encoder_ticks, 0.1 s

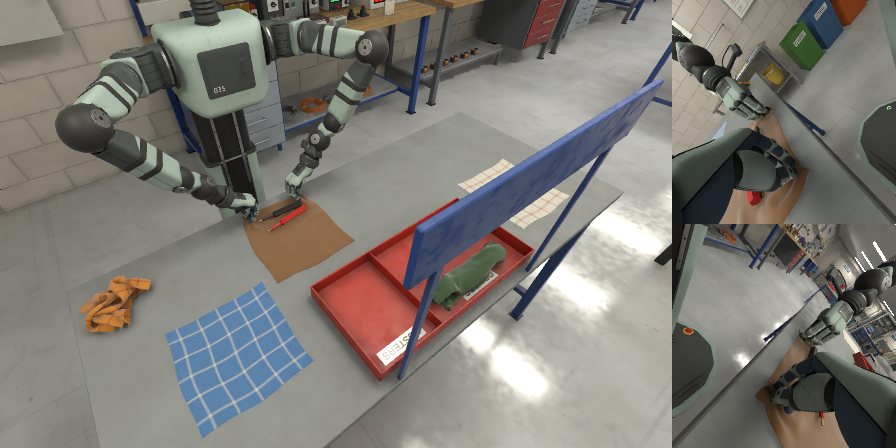R joints 99 33 23 124 -6 9 -116, 293 -100 13, 0 0 -100, 2 100 0, 0, tips 12 39 104, 16 50 105, 1 44 106, -11 40 102. L joints 99 25 19 125 -14 14 -111, 291 81 13, 1 -1 -100, -7 100 -1, 0, tips 12 -39 104, 17 -50 104, 2 -46 106, -10 -43 102. Torso joints 838. Base. Camera 1086 -309 770, -57 40 -72, 58 82 -1
3169,2424,2309,3458,1979,2151,730,0,12,39,104,16,50,105,1,44,106,-11,40,102,3175,2337,2266,3466,1894,2211,785,0,12,-39,104,17,-50,104,2,-46,106,-10,-43,102,838,0,0,2048

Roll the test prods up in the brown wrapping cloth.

3166,2423,2307,3452,1982,2150,731,0,16,67,90,17,36,99,4,33,101,-11,40,102,3170,2336,2264,3460,1897,2210,787,0,16,-64,90,17,-39,100,4,-35,101,-10,-43,102,838,0,0,2048
